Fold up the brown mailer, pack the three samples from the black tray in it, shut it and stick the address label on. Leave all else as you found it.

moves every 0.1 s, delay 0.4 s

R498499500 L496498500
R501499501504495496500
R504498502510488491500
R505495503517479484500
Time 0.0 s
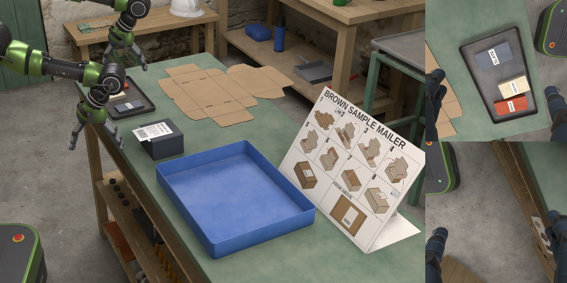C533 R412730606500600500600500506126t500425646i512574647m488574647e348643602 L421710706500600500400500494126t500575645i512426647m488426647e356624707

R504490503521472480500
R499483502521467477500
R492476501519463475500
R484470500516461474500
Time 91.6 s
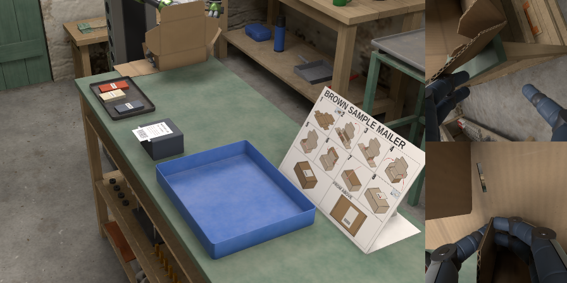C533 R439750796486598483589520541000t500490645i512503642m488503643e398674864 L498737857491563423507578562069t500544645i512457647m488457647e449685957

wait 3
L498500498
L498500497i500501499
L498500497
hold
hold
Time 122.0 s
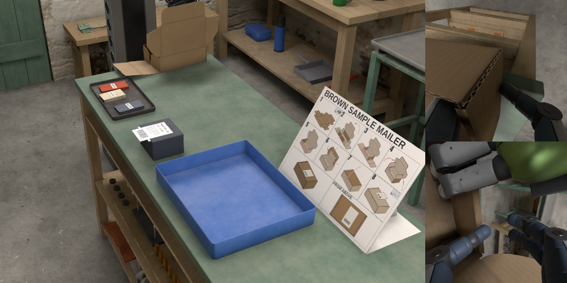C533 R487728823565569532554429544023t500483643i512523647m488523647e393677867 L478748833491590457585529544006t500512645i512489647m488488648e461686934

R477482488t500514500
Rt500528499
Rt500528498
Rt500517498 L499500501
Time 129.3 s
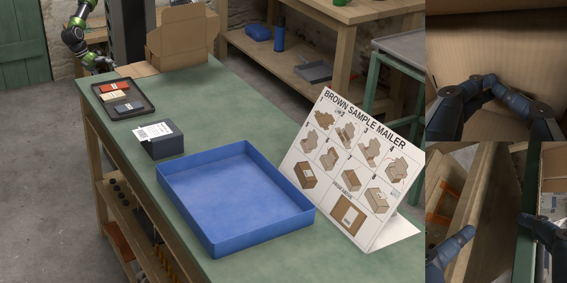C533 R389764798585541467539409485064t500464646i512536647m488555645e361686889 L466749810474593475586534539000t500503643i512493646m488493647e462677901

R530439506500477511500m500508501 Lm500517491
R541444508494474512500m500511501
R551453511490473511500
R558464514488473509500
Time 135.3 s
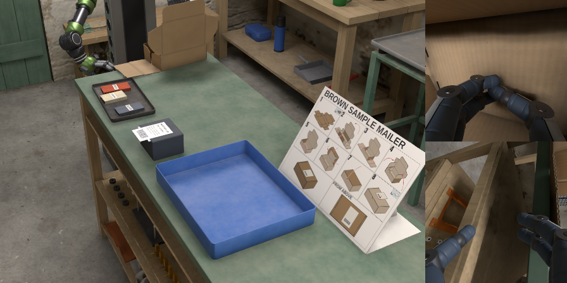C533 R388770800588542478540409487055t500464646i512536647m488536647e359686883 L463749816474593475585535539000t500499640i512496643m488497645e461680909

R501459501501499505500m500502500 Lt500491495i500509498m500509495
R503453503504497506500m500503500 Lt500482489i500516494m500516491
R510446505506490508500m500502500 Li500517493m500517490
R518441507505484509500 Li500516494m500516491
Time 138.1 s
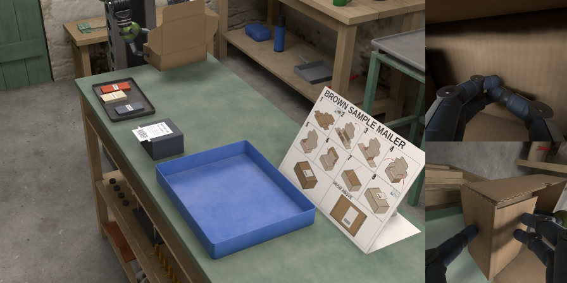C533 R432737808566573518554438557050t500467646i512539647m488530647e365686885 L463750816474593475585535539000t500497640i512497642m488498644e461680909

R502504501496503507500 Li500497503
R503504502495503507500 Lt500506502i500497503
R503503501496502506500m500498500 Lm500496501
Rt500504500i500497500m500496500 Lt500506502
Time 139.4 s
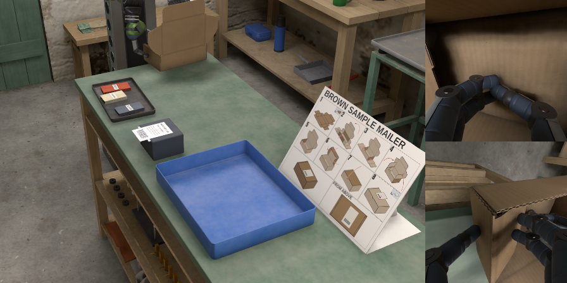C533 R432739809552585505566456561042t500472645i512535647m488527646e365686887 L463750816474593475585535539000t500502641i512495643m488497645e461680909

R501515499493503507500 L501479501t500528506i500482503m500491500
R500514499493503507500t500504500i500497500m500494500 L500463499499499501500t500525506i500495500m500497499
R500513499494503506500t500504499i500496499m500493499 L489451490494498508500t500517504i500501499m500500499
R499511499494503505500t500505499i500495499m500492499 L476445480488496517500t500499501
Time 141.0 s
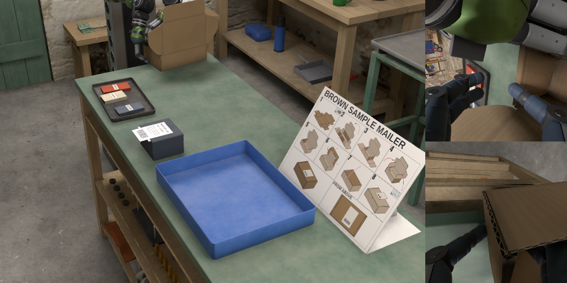C533 R432748807537592486576479561024t500481644i512525646m488521646e366686888 L436725795445570454562571533031t500525646i512476647m488477647e459677901

hold
Rt500514495i500491497m500484495 Lt500502501
L503493503500504500500t500497501i500506500m500506500
Rt500515494i500490497m500482494 L509481506500510500500
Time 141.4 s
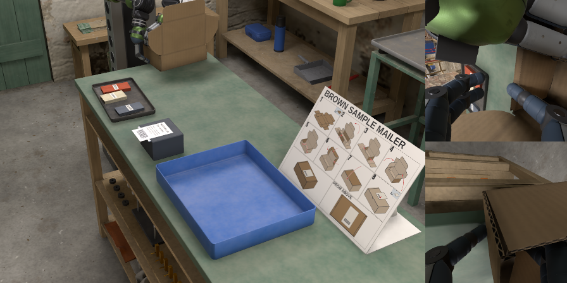C533 R432748807537592486576479561023t500481644i512523645m488520645e366686888 L436727794445569453562571533028t500523645i512477647m488477647e459677901

L519475511500513500500t500495500m500506500
Rt500517493i500488496m500481493 L530479516t500494500i500506500m500506500
L537492520501505501500t500494500i500506500m500506500
L539505521502502501500t500495500i500506500m500506500
Rt500518492i500487496m500480493 L536516520502500501500t500495500i500506500m500506500
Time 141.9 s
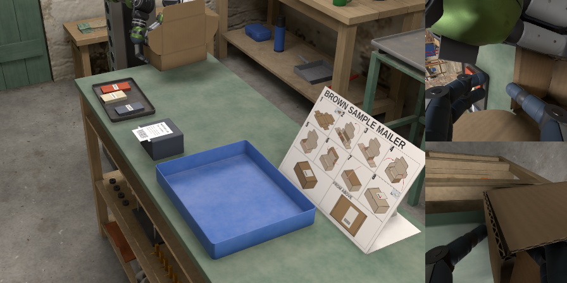C533 R432748807537592486576479561022t500482644i512523645m488520646e366686888 L437725795443569456563571530023t500521646i512481647m488480647e459677901

L530525517502500501500t500494500i500506500m500506500
Rt500520491i500486495m500479492 L520534512502500501500t500495500i500506500m500506500
L508540505t500495500i500506500m500506500
L498544500t500497499i500503499m500503499
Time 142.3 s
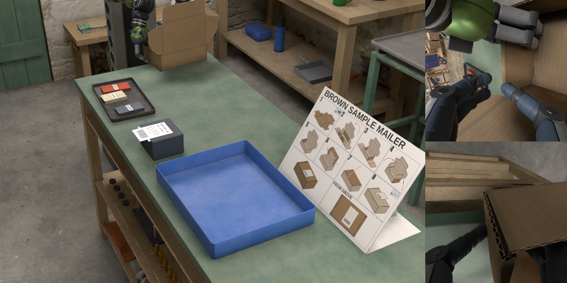C533 R432748807537592486576479561021t500482644i512523645m488520645e366686888 L447721801439569461565571525010t500515646i512487647m488487647e463678904

L491545496t500489495i500509496m500509496
L487539495t500480489i500516492m500516492
L485529494t500475485i500520489m500520489
L485518494t500483490i500514493m500515493
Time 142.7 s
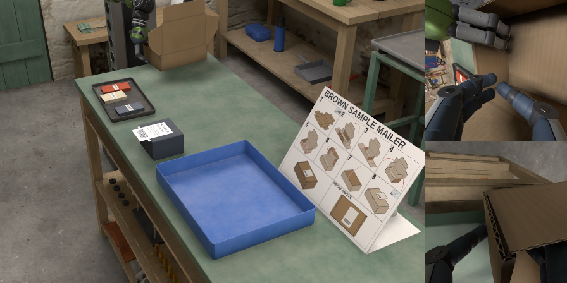C533 R432748807537592486576479561021t500482644i512522645m488519645e366686888 L455731805438569463564572527000t500509646i512493647m488493647e465679906

Ri500485495m500478492 L486508494t500490495i500508496m500509496
L490503495t500497499i500503499m500503499
Lt500503501i500498500m500499500
Li500499500m500499500
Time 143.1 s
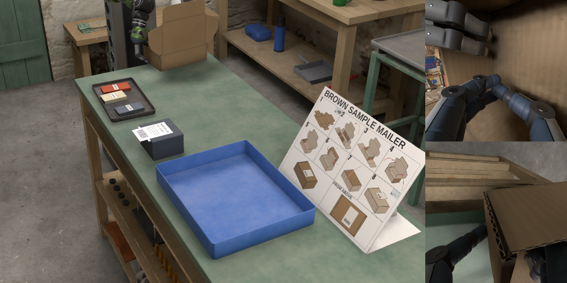C533 R432748807537592486576479561021t500483644i512522645m488519645e366686888 L452745803438569463564572527000t500502643i512498645m488498645e465678904

hold
hold
Rt500518492i500487495m500480493
Rt500508497i500494498m500491497
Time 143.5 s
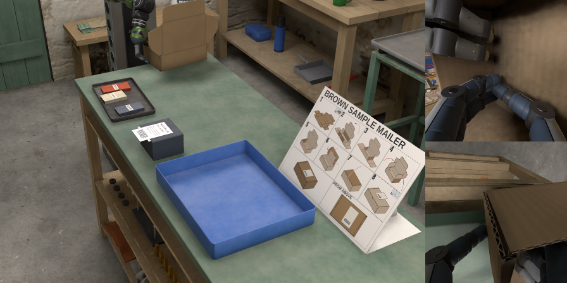C533 R432748807537592486576479561021t500483644i512522645m488519645e366686888 L448747802438570463564572527000t500503644i512497646m488497646e464677901

Rt500499500i500501500m500501500
R499501501t500498500i500502500m500502500
Rt500497500i500503500m500503500
Rt500497500i500504500m500503500
Rt500497500m500503500
Rt500496500i500503500 L499499501
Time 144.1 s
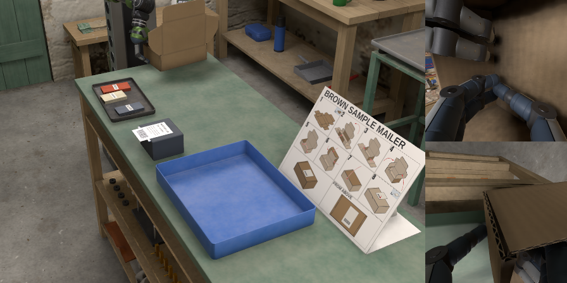C533 R432748807537592486576479561023t500481644i512523645m488520645e366686888 L448747801438570463564572527000t500505644i512496646m488497646e464677901

Rm500501500
Rt500497501
Rt500497501
R500500501
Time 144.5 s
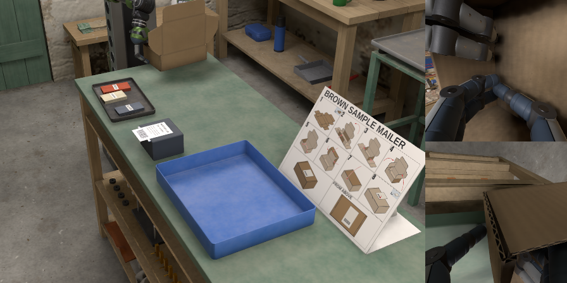C533 R432748807537592486576479561030t500479643i512527645m488524645e366686888 L448747801438569463564572527000t500505644i512496646m488497646e464677901

Ri500499500
R500499501
Rm500499500
R500496501i500498500
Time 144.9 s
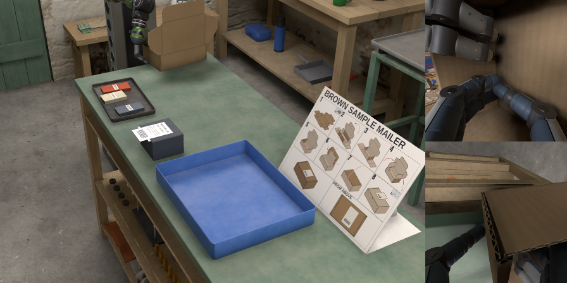C533 R432748807537592486576479561032t500477643i512529645m488525646e366686888 L448747801438569463564572527000t500505644i512496646m488497646e463677901

R499492501 Li500501500m500501500
R500480500
R500466500t500501500i500498500
R500453501t500502500
R500446501t500503500i500498500
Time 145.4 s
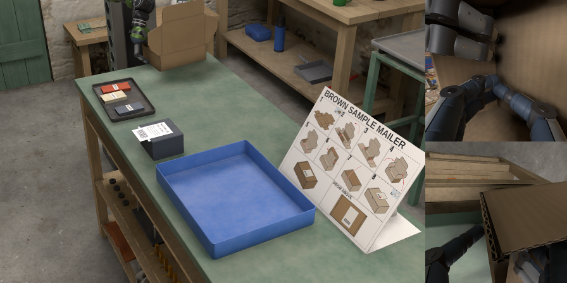C533 R432748807536592486577479561034t500475644i512528645m488525646e366686888 L448747801438569463564572527000t500505644i512496646m488497646e463677901

R500453496505500496500i500497500
R501467488513500491500t500503499
R501479481520500486500t500499500i500499500m500501500
R500485478523500484500t500497501i500502501m500502501
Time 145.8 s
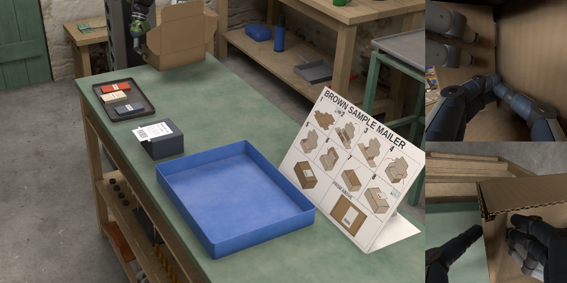C533 R432739807537592486577479561034t500474644i512527645m488525646e366686888 L448747801438570463564572527000t500505644i512497646m488497646e463677901

R500487477523500483500t500495501i500503501
R500487477523500483500m500502501
R496494477522500484500i500502501
R489503477519500486500t500498500m500501500
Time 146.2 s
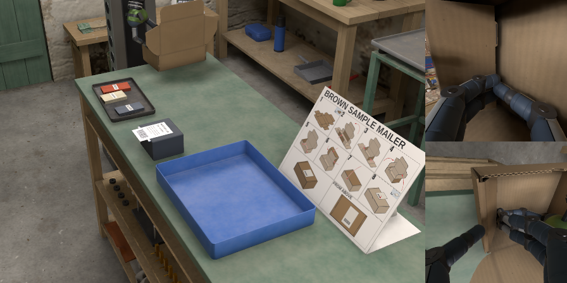C533 R432726804544590497574466557030t500477644i512524645m488525646e369686883 L448747801438569463564572527000t500505644i512497646m488497646e463677901

R481515479513500490500m500501500
R475526482
R475535486 Li500501500
R479541490
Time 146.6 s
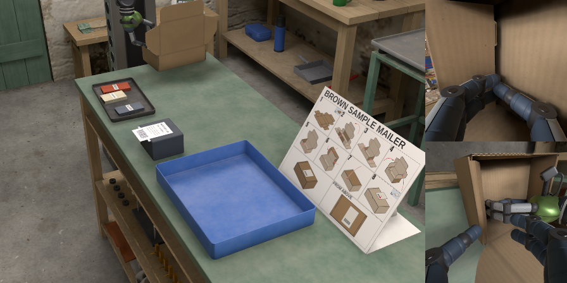C533 R433722797560578520565439544037t500472645i512527646m488527647e373683870 L448747801438570463564572527000t500505644i512497646m488497646e463677901

R488539495500501500500
R495534499
R500523501
hold
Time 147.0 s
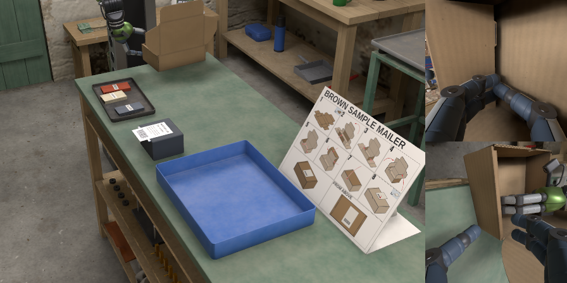C533 R426729790566569529559428537039t500471645i512528647m488527647e372681863 L448747801438570463564572527000t500505644i512497646m488497646e463677902

hold
hold
hold
hold
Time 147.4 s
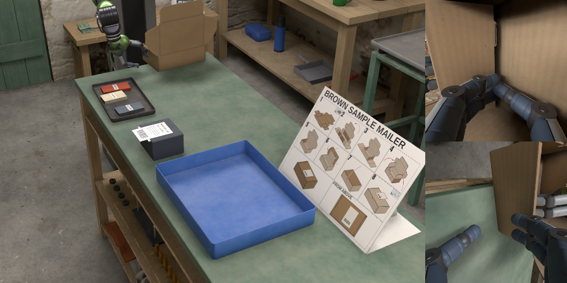C533 R423741788567569529559428536039t500471645i512528647m488528647e371680861 L448747801438570463564572527000t500505644i512497646m488497646e463677902

hold
hold
R499499502
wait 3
R502501502t500501500i500498500m500498500
R505503503t500504500i500495500m500495500
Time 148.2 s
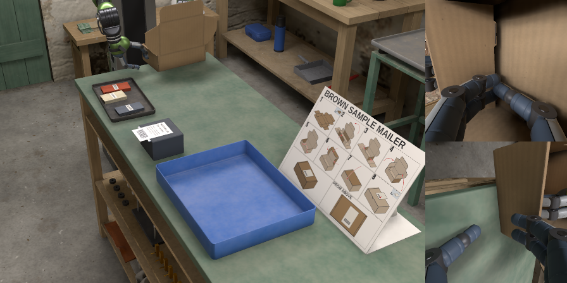C533 R423743788567569528559428536039t500471645i512528647m488528647e371680861 L448747801438570463564572527000t500505644i512497646m488497646e463677901

R507505504i500495500
R507506505t500504500i500495500m500495500
R508506505t500504501i500495500m500495500
R509506506t500504501i500495500m500495500
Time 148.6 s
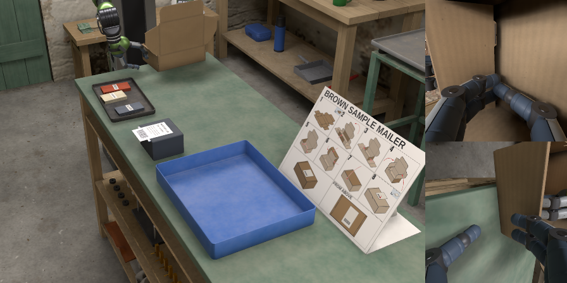C533 R423743789567569528559428536038t500471645i512527647m488527647e371680862 L448747801438570463564572527000t500505644i512497646m488497646e463677901

R511507506t500504500i500495500m500495500
R511506507t500505500i500495500m500495500
R512504507t500506500i500495500m500495500
R512502507i500495500m500495500
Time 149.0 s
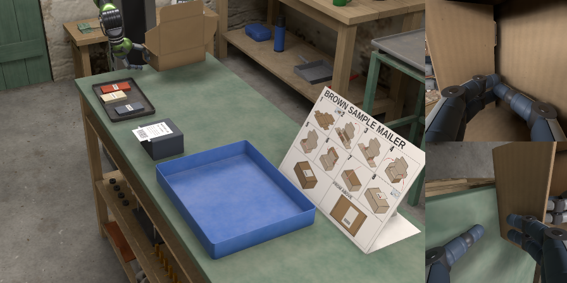C533 R426745790567569528559428536028t500476645i512521647m488521647e372681862 L448747801438570463564572527000t500505644i512497646m488497646e463677901

R512501507t500505500i500495500m500495500
R511500507t500505500i500496500m500495500 L499499501
R510499506t500506500i500496500m500495500 L495499499
R509499506t500505500i500496501m500495500 L490499496
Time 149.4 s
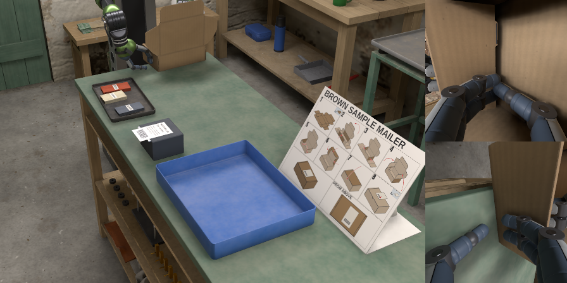C533 R429747792567569528559428536015t500482646i512515646m488515647e373681862 L448747801438570463564572527000t500505644i512497646m488498646e463677901

R508499505t500505500i500497501m500495500 L488499495m500499500
R508500505t500506500i500497501m500495500 L488499495
R509501506t500503499i500501500m500499500 L487500494
R509502506t500511495i500495498m500494498 L486500494
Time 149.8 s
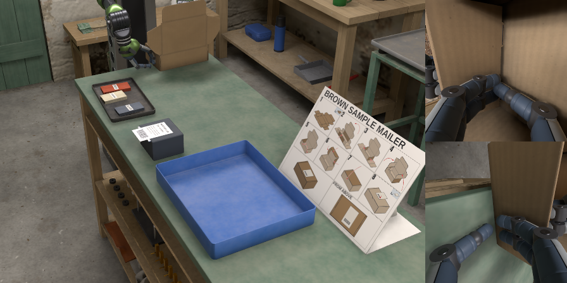C533 R433747793567569528559428536004t500488646i512508646m488510647e373681863 L447747801438570463564572527000t500505644i512497646m488498646e463677901

R510502506t500515493i500493497m500492497 L485501493t500498499
R510503506t500508496i500499500m500498499 L485501493t500498499i500496502m500494502
R510503506t500504499i500504502m500504501 L485501494
R510504507 L484501493t500498499
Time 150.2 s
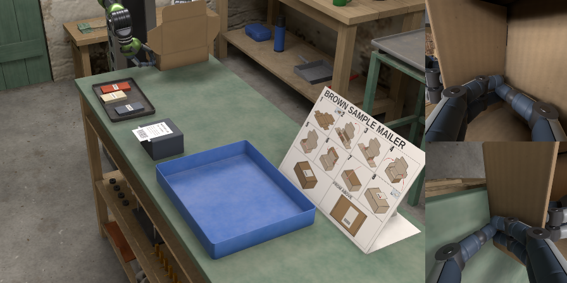C533 R434746794567569528559428536000t500492646i512500644m488502645e374681863 L445747800439570463565571528000t500507644i512501644m488502643e463676900

R509503506t500504499i500505502m500505502 L486501494
Rt500505498i500506502 Lt500498499i500494502m500492503
Rt500505498
hold
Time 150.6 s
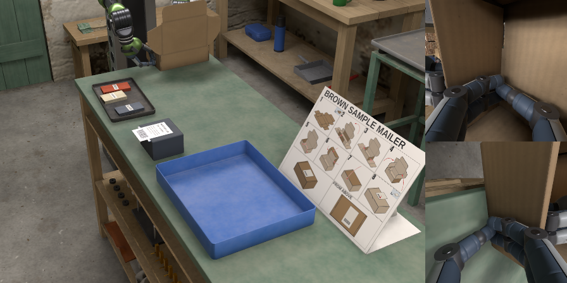C533 R435746794567569528559428536000t500491646i512497643m488498644e374681863 L443747799438569463564572527000t500508644i512502644m488503643e462675899

Rt500505498
Lt500498499m500490503
Ri500508503 Li500492502
Rt500505498 Li500492503m500490504
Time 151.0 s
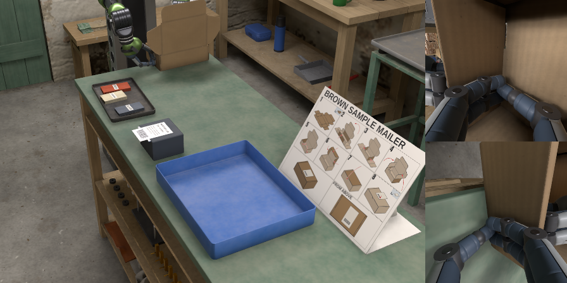C533 R435746795567568528559427536000t500490646i512496643m488497643e374681863 L442746798438569462563572527000t500510644i512503643m488504642e462675899

Lm500489504
Rt500504498 Li500491503
R508504505 L490502496t500498500
R505504504m500507502 L494502498
R502504502i500509503 L498502500m500488504
R499503501 L502501502i500491503
R496503499 L504501503t500499500
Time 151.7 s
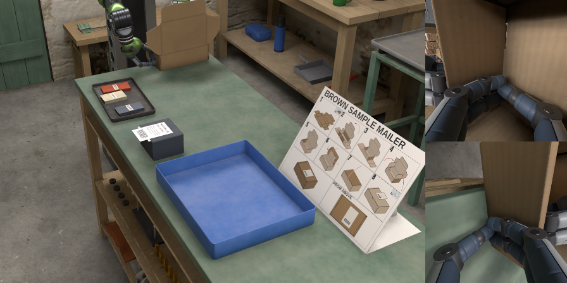C533 R435746794567568528559427536000t500490646i512496643m488497643e374681863 L442746798438568462563573527000t500510644i512504643m488505642e462675899

R493502498m500504502 L507500505
R489498496 L512496507t500501500
R484492494i500502501m500501501 L517492510t500496498i500502499m500501500
R483481493 L521482512t500485492i500511495m500511495
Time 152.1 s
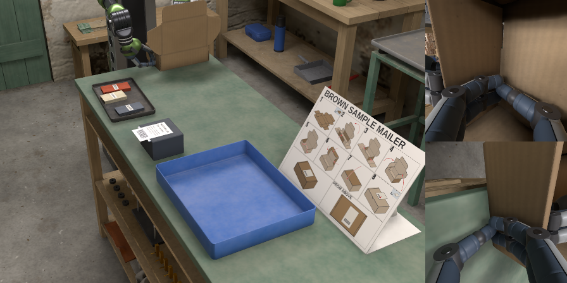C533 R434747794567568528559427536000t500492645i512500644m488501644e374681863 L443747799438569463564572527000t500508644i512500644m488500643e462676899

R486468494 L524468513t500503501i500499501m500498501
R494454498 L525455514t500504503m500497502
R502442502m500499500 L524446513i500497502
R507447505t500502500i500499500 L518452511i500499501m500499501
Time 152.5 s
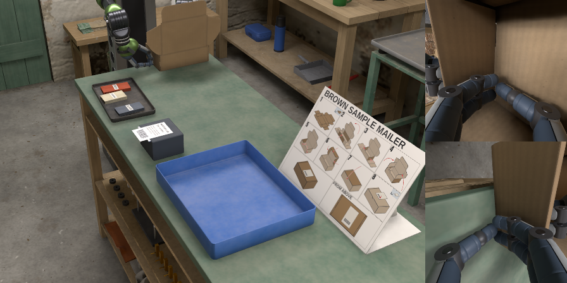C533 R430746792567569528559428536000t500493645i512504645m488503645e373681863 L447746801438569463564572527000t500507643i512496645m488495645e463677901

R506465505 L511469507t500498501m500501501
Lt500495497i500504498m500504498
Lt500485491i500512494m500512494
Rt500502499 Lt500477485i500520489m500520489
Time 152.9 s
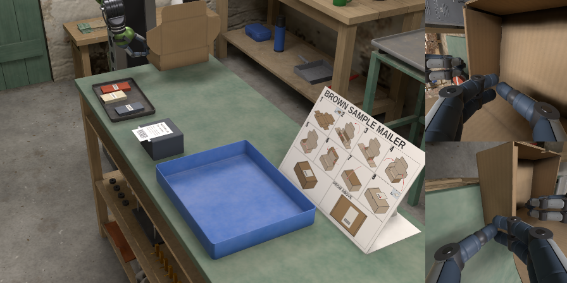C533 R429731791567569528560428536000t500493645i512504645m488503645e372681864 L455731805439570463565571527000t500509645i512495646m488493646e465679906

Ri500499500 Lt500481488i500517491m500516491
R500499503499500501500 L499498501t500486492i500512494m500511494
R503498512493501505500t500496500i500504500m500505500 L495494499499500500500t500496497i500503498m500502498
R507497522486502510500t500486501i500514501m500514501 L490490497499499500500t500511502i500488502m500488502
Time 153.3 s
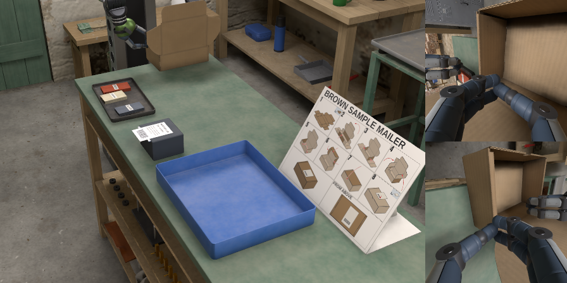C533 R430725792566569528560428536000t500494645i512504646m488503646e372681864 L457726806438570463564572527000t500504642i512498645m488497645e466679907

R509495530481503513500t500480501i500516500m500519501 L486487495498499499500t500522503i500478502m500481502
R510494533478504515500i500518501m500518501 L484486495t500522504i500478503m500480503
R510494534478504515500i500512500 L484486495498499499500m500485502
R510495533478504515500 L484486494t500506501i500493500
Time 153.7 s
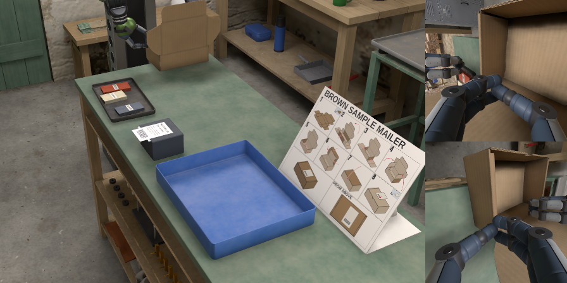C533 R430725794565572525562431538000t500493645i512505646m488505646e372681865 L456725806438569463564572527000t500503641i512498645m488498644e466679907

R508495527481503512500 L487488495
R507497521485502509500 L490490496499499500500m500499500
R504500513491501506500 L493494498
R502504507
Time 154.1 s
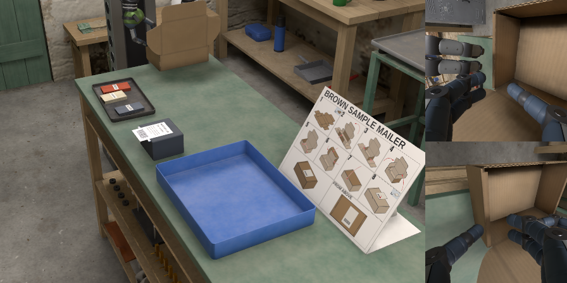C533 R433724804552586503574454550032t500474646i512523646m488523647e370685879 L451721804440569461565571526030t500525645i512477647m488478647e464679906

R500506503 Lt500499500i500501500
R500509501
R500519501
R500531502
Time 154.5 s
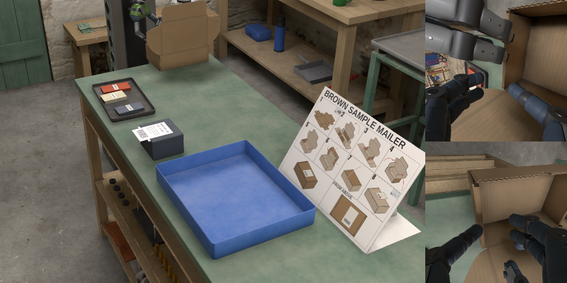C533 R435723810542590487579471554034t500474646i512525646m488525647e367686887 L448718802440569460565572526031t500525645i512476646m488476647e463679905

R500542502
R499547502
R500544501
R500536501
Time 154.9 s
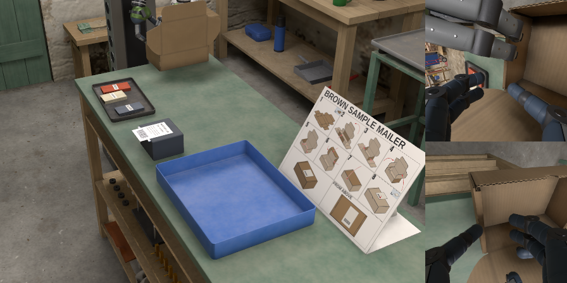C533 R435727810542590487579471554034t500474646i512525646m488525647e366686888 L447718802440569460565572526030t500524645i512477646m488476647e463679905

R500522501
hold
hold
R499500501
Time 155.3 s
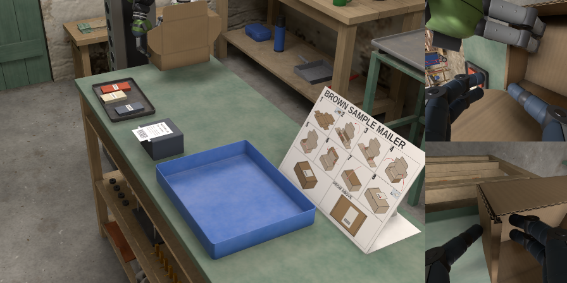C533 R435742810542590487579471554034t500474646i512525646m488525647e365686889 L447718802440569460565572526030t500524645i512477646m488476647e463679905

hold
hold
hold
R499501500t500505500i500496501m500495500 L489502495
R498502499t500506500 L479505490
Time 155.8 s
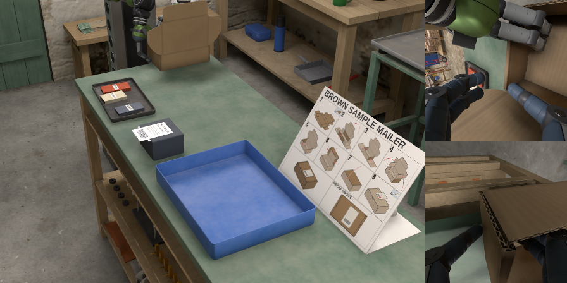C533 R435746810542590487579471554034t500474646i512525646m488525647e365686889 L447718802440569460565572526030t500524645i512477646m488476647e463679905

R497503499t500506500i500495500m500495500 L471510486
R496502498t500506500i500494500m500495500 L471514486
R496501499t500501500i500494500m500495500 L478516490
R496501499i500494500m500495500 L487517495
R497501499i500494500m500494500 L494515499
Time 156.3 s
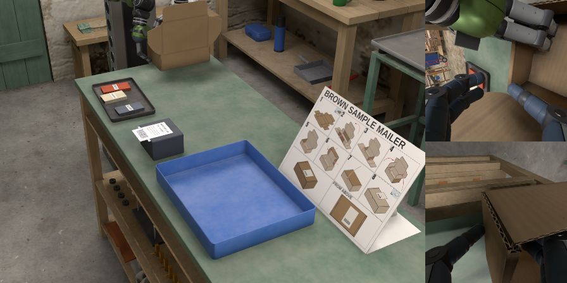C533 R434747810542590487579471554027t500478646i512522647m488521647e365686889 L444719800440569460565572526030t500524645i512477646m488476647e462678904

R497500499i500494500m500494500 L498513500
R498500499i500494500m500494500 L500508501
R498500499i500494500m500494500
Ri500498500m500497500 Lm500501500
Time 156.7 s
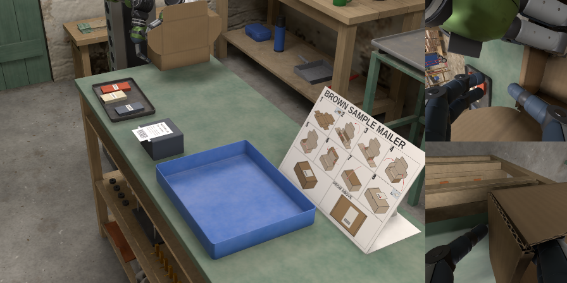C533 R433748809542590487579471554019t500480646i512516647m488516647e365686889 L437725796440569460565572526030t500524645i512477646m488476647e460677901

Rt500507497i500494497m500495497 L500501501t500503501
Rt500517493i500488494m500488494
Rt500525488i500481490m500482490 Lt500504502
Rt500522488i500481490m500481490 Lt500505502
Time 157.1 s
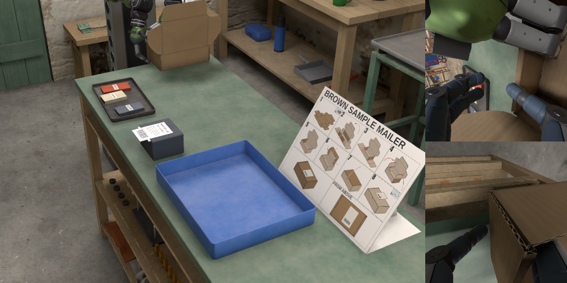C533 R433748808542590487579471554013t500480646i512511648m488511647e365686889 L437727796440569459565572526028t500522645i512477646m488476647e459676900

Rt500521489m500481490 Lt500506502
Rt500520490 Lt500507502
hold
Lt500508501
Rt500518492i500484492m500483492 L501502502
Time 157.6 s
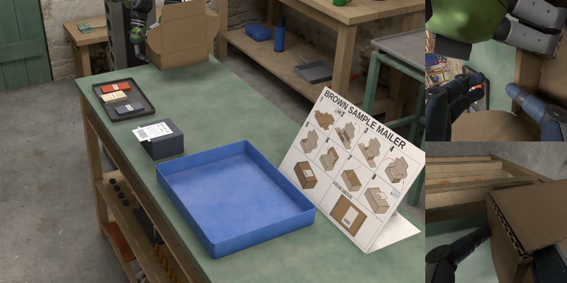C533 R432748808542590487579471554003t500487643i512507646m488508645e365686889 L436727796440569460565572526027t500521645i512477646m488477647e459676900

Rt500512496i500488495m500488495 L501507502
Rt500508498i500492497m500491497 L501513502500499500500t500508502
Rt500505499i500494498m500494498 L502517502t500510502
Rt500504499i500495498m500495498 L501518502t500512503
Rt500503499i500497498m500496498 L501517502t500517504
Rt500502499m500497498 L500515502t500521506
Ri500498499m500498499 Lt500526507
